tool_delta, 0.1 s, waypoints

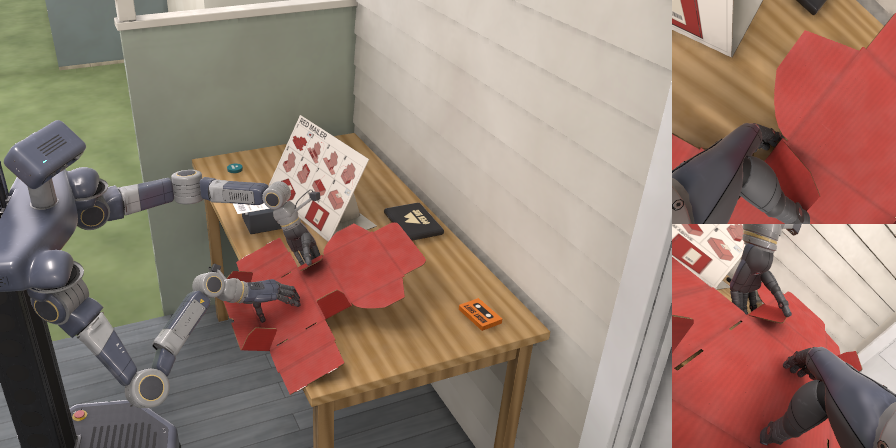R -159 1277 1623, 39 91 16, 84 -42 34, 90, tips 15 -6 125, 21 99 125, 4 100 125, -12 100 122, -28 98 105. L -58 1232 1763, 31 56 -77, -29 -72 -63, 96, tips 15 12 123, 21 -106 124, 4 -106 125, -13 -107 122, -28 -104 103. Base. Camera 2085, 0 52 85, 100 0 0

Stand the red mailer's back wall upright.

R502499509500500501496t505503502i500500500m500499501r500500500l500501500 L505506511500500501500t500500500i500500500m500500500r500500500l500498500 B500500500
